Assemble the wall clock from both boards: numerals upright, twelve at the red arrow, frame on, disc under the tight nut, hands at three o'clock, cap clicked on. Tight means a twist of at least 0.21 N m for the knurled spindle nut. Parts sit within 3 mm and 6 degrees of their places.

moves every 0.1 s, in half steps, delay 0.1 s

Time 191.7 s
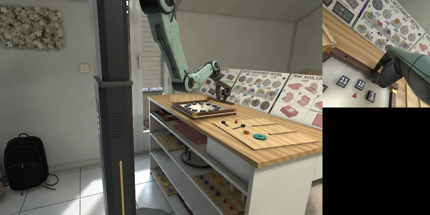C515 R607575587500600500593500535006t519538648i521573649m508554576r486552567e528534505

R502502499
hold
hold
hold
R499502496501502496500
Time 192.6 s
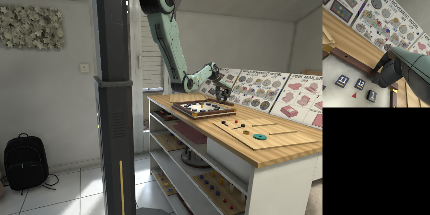C515 R607577586502600500594498534006t519538648i521573649m508554576r486552567e526535504

R501508502
R500506500
R500504500
R500502500
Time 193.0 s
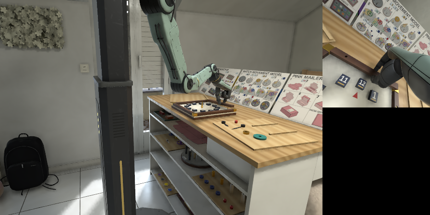C515 R607579586502600500594498534006t519538648i521573649m508554576r486552567e526535504

hold
hold
R499502498
R499504498502500499500
R499506498
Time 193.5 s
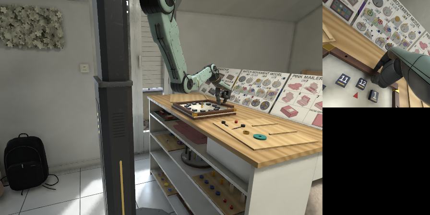C515 R607580586502600500594498534006t519538648i521573649m508554576r486552567e526536504

R500506500503502501500
R500508500503502501500t503516495
R501510497504500501500t502512497i502487496
R501512496505498503500t501504499i501496499
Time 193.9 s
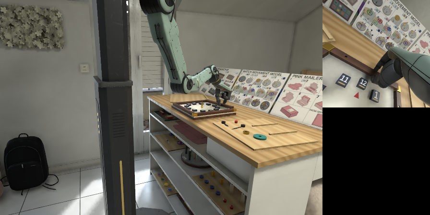C515 R607581586502600502594497533006t519538648i521573649m508554576r486552567e526536503

R499512498505500503500t500499500i500501500
hold
R500504500t500499500
R500504500i500501500
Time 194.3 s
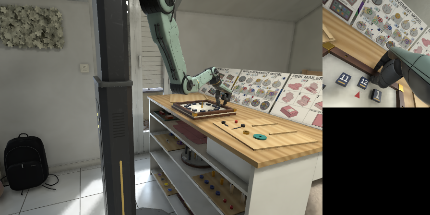C515 R607583586501600505594498533009t519536648i521575650m508554576r486552567e526537502

Rt500497500i499503500
Rt500494500i499506500m500499503r500498503
Rt500492500m500499505r501497507
Rt500491501m500499509r501497508
R498492501t500492501i500502500m500499508r500499507
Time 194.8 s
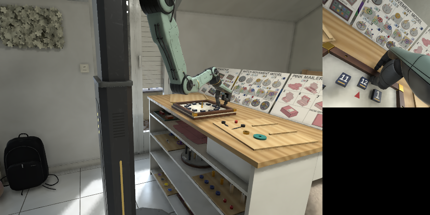C515 R607583586501600505594498533015t519532647i520581650m508553580r486549573e526537502

R498470501496500501500t500493501m500501505r500500505
R499452503494500500500t500499500m500500503
R501446502492498501500t500503500m500500503r500500502
R500458500m500500503
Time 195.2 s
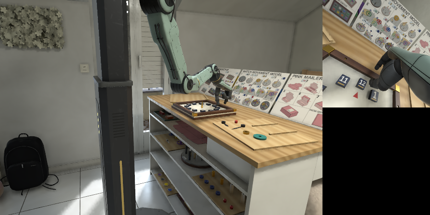C515 R607576586501600502594499533022t519526648i520583650m508552587r487549579e527535505

R503478501498500501500
hold
R500500500
hold
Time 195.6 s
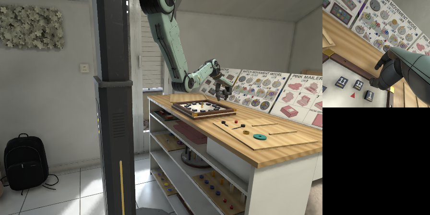C515 R607572586500600500594500534019t519529648i520583650m508552589r486549580e528534506

Rt500499501i499502501
Rt500490502i499512502
Rt500476502i499525502
Rt500466499i500534498
Rt501473498
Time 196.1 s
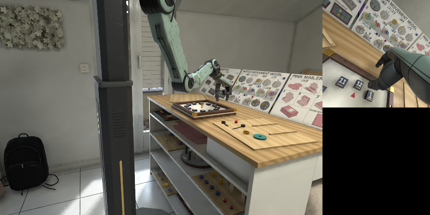C515 R607572586500600500594500534056t519506651i519609652m508553589r486549580e528534505

Rt500481497i500516497
hold
hold
hold
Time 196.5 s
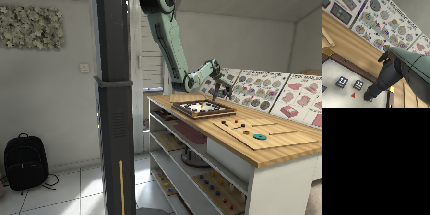C515 R607572586500600500594500534082t519487648i519625648m508553589r486549580e528534505

R501502477t500505501i500493502
R503504451500502500500t500508501i500490502
R506504418500504500500t500510501i500488501
R506502395t500510500i500489500
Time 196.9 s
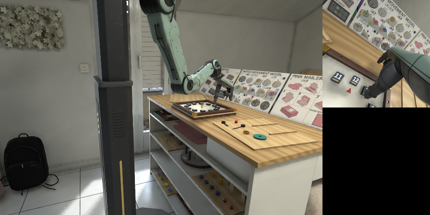C515 R608573576501600500595500532069t520495649i519614650m508553589r486549580e526538499

R506504381500504500500t500511500i500490500
R509504376t500511500i500490499
R509504376498504501500t500509499i500490493
R509502376499504503500t500510492i500492491
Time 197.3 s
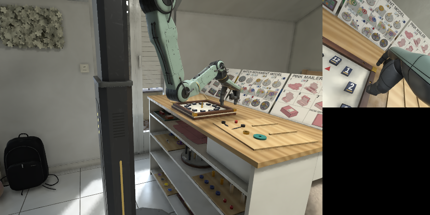C515 R609573549501600500595499530048t520509649i519599648m508553589r486549580e519544484

R507502376499504503500t501509488i501496492
R509504376498504501500t500502496i501498494
R509504376498504501500t499499499
R507504376498504501500t500501497i499500500
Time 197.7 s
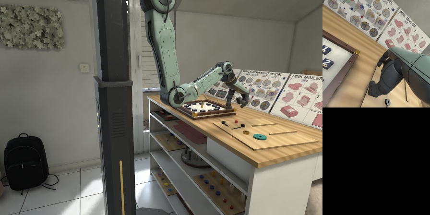C515 R611574522500600501596500528039t520515641i520594638m508553589r486549580e512547472

R507502376498504501500t499502496i500500499
R509502377497504499500t500502496i500500499
R509502377497504499500
R507504378498506501500t501500499
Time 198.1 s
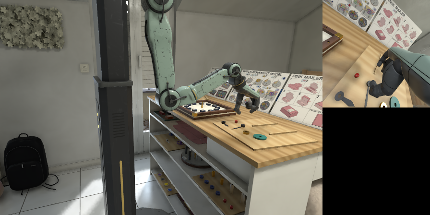C515 R613574494500600500597499525036t520518636i520594637m508553589r486549580e506548466

R507504376
R507508378498504501500
R508520386498504501500
R508530399498504501500
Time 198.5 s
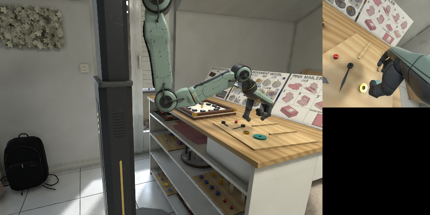C515 R614577468500600501598500522036t520518636i520595637m508553589r486549580e505548463

R505538431
R502538466
R501526489
R499514498
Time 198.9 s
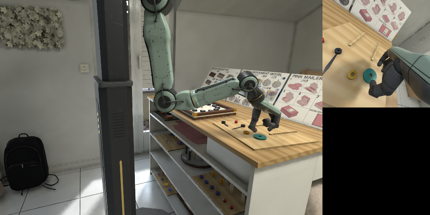C515 R615584458500600500598500521036t520518636i520595637m508553589r486549580e505548462

R500506500
R500504500
hold
hold
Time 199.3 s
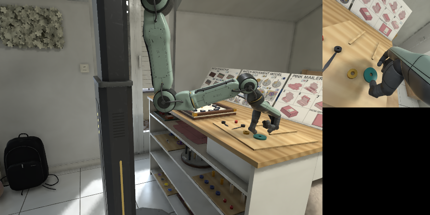C515 R615585458500600500598500521036t520518636i520595637m508553589r486549580e505548462

hold
R497516503
R495530504
R497532503
R499524503t501502497i501498497
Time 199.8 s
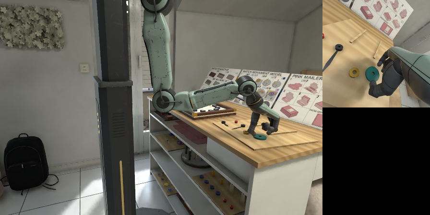C515 R615589458500600500598500521036t520518636i520595637m508553589r486549580e503549463

R500518500t502505493i502495493
R500516500i502495494
R503516501t501504496i501495497
R501512502t499501502i500498500
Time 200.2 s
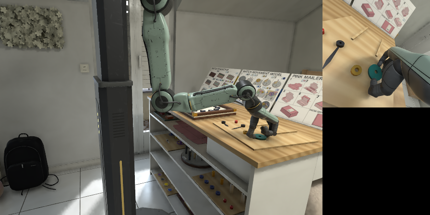C515 R615592458500600500598500521030t522522629i522590630m508553589r486549580e503549463

R498514501t500508501i501492499m500500498r500500497
R500516500t500515499i502486496m500500496r500500496
R500518500t501517498i503484495
R500518500500500500500t501518496i503483494m500500496r500500497
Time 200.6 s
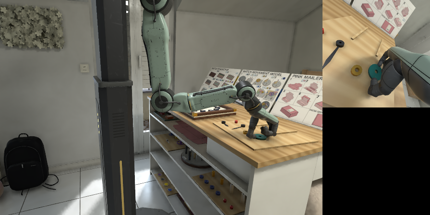C515 R615593458500600500598500521028t522523630i522588630m508553586r486549576e503548463

Rt502518494m500500496r500500497
R500520500m500500496r500500497
Rt501518495m500500496r500501497
hold
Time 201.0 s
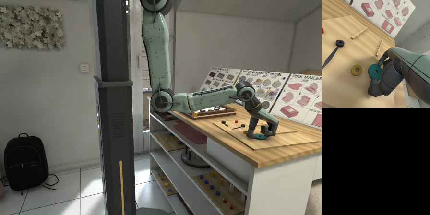C515 R615593458501600500598499520028t522523629i523588629m508553581r486549573e502549463

Rm500500497r500501497
Rm500500497r500501497
hold
R501510502m500501498r500501498
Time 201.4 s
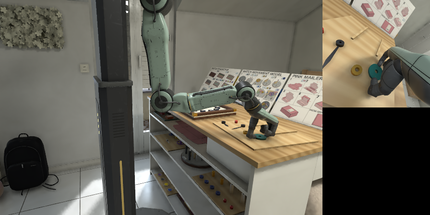C515 R615593458501600500598499520028t522523629i523588629m508553577r486550569e502549463

R500504500
R500496500
R500490500
R500482500
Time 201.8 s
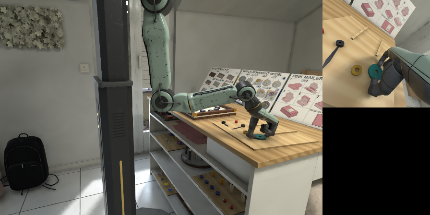C515 R615592458500600500598500521028t522523629i523588630m508554576r486551568e502549463

R500476500
R500466500
R499456504
R493452523
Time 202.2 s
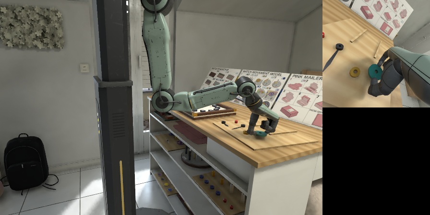C515 R614586458501600500598500521028t522523630i523588630m508554576r486551568e503548463

R484452547
R473458574
R465468595
R461482607
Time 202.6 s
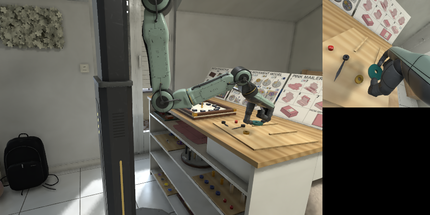C515 R610576471501600499598499520028t522524629i523588630m508554576r486551568e500549464

R462494611
R461498609
R462498606
R462498604
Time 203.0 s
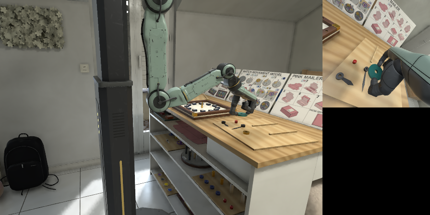C515 R601574495501600499598500520028t522524629i523588630m508554576r486551568e495549464

R462498604
R461498607
R459500610
R460498611
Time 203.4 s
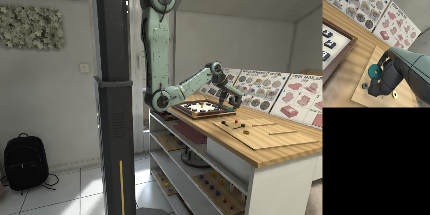C515 R593574518501600499598499520028t522524629i523588630m508554576r486551568e497549465

R462498611
R462498611
R460498611
R460496611
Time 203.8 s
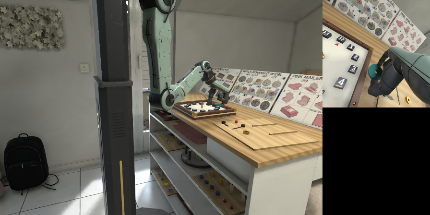C515 R584573543501600499598499520028t522524629i523588630m508554576r486551568e503548474

R461498609
R462498606
R463498602
R471500581
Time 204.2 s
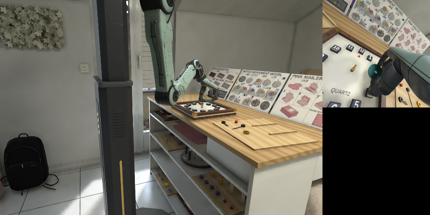C515 R575573567501600499598500520028t522524629i523588630m508554576r486551568e508545488

R480504555
R490504526
R498504507
R500504500
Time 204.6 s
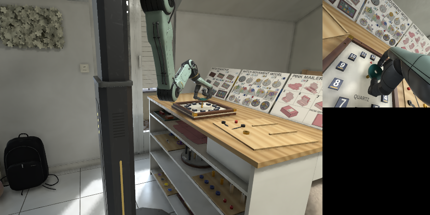C515 R571574577500600499598500520028t522524629i523588630m508554576r486551568e508544493

R499504498
hold
hold
hold
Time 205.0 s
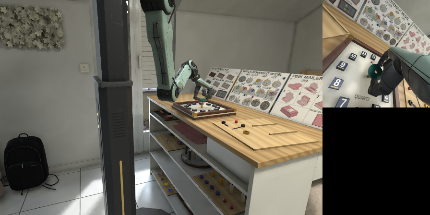C515 R571574577500600500598500521028t522524629i523588630m508554576r486551568e508544492

R497504499503500503500
R496508499506500505500
R497518499
R499526498502500499500
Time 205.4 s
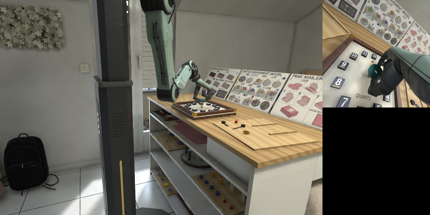C515 R571577577498600502598501521028t522524629i523588630m508554576r486551568e508545491

R499532498
R500532500
R500526500
R500518500
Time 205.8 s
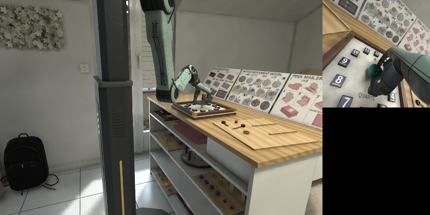C515 R570583577499600502598501521028t522524629i523588630m508554576r486551568e507545489

R500516500
R500516500
R500516500
R500514500
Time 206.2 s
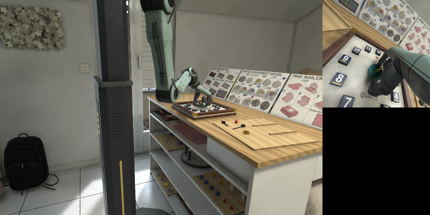C515 R570587577499600502598501521028t522524629i523588630m508554576r486551568e507545488

R500510500
R500506500t501513496i502487496
Rt500505499i500495499
R499498498t500499500i500500501
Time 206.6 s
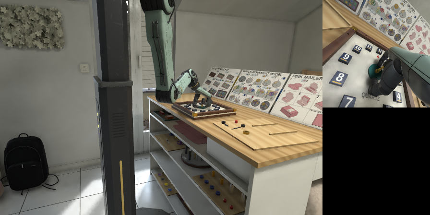C515 R570588577499600503598501521028t522523630i523588630m508554576r486551568e507545488

R499494498i500501500
R500492500t500499500
R500488500t500498500i500501500
R500486500t499496504i499503504m500500501r500500501
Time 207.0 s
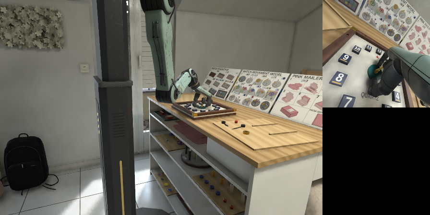C515 R570587577499600503598501521030t522522630i522589630m508554576r486551568e507545488

R500484500t496494509i498503507m500499506r500498506
R500484500t497496509i498503508m500500507r500497508
R500488500t497499505i499503506m500500507r500498508
Rt500499502i499504504m500500507r500500506
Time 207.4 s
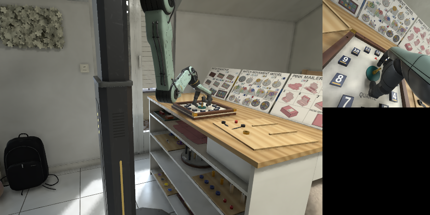C515 R570583577499600503598501521038t519516639i520594640m508553583r486548576e507545489

Rt501499501m500499506r500500504
hold
R500496500m500500502
R500478500
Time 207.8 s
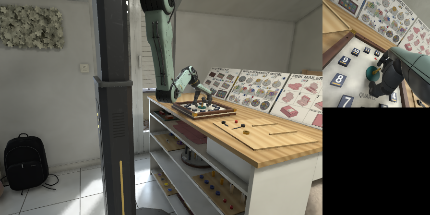C515 R570583577499600503598501521040t520516640i520597642m508552589r486548579e507545489

R502456499497500499500
R502446493495500497500
R507450481t500502497i500498497
R516472451497498499500t502505492i502495492
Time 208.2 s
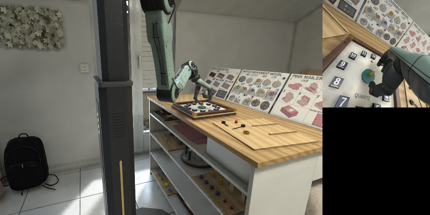C515 R571573575500600501598500521039t520516639i520596641m508553589r486548579e508545490

R526494418498496501500t502505492i502495492
R533506393498494501500t502504492i502496493
R538506381500494500500t501504495i501495496
R539506378500496500500t500504498
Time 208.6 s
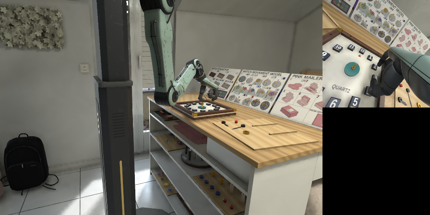C515 R578572553500600500597500525029t522523629i522589631m508553589r486548579e504548476

R537506379498496501500t500501502i500499500
R537504385497494499500t500505499i500495498m500500497r500501497
R536504388499494498500t500500499i500499500m499500500r500500501
R533504393500496500500t500500499i500498500m500500501r500500501
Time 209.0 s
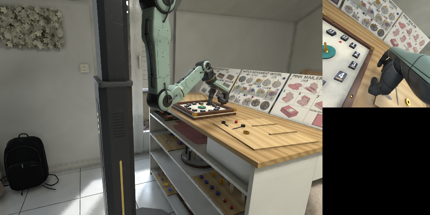C515 R586573528500600501596500529023t522527629i523585629m508553588r486549578e496549465

R532504397498498501500i499502501m500500502
R533504399497496499500i500502500
R534504401497496499500
R533506399497496499500
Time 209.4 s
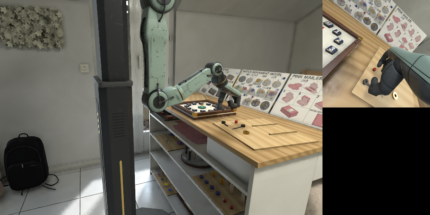C515 R594574505500600501595500532025t522525629i522587630m508553590r486548580e492549463

R533506399499496498500
R531506400500496500500
R531516400498496501500
R533530399497496499500
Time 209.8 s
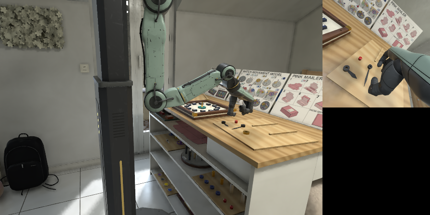C515 R601576483500600501593500536025t522525629i522587630m508553590r486548580e494549464

R527538420
R515542453498498501500
R505534482
R501518496
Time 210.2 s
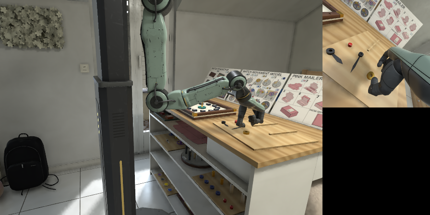C515 R605584471500600501593500538025t522525629i522587630m508553590r486548580e496549464

R501508502
R501504502
R500502500
hold
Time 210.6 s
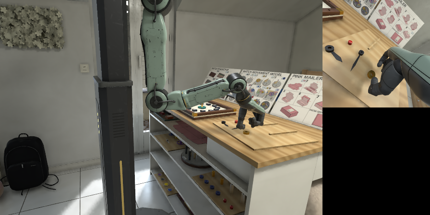C515 R605586471500600500593500538025t522525629i522587630m508553590r486548580e496549464

hold
R498502501
R499518503
R497532503t500502500i500499500
R496532501t500505500i500495500
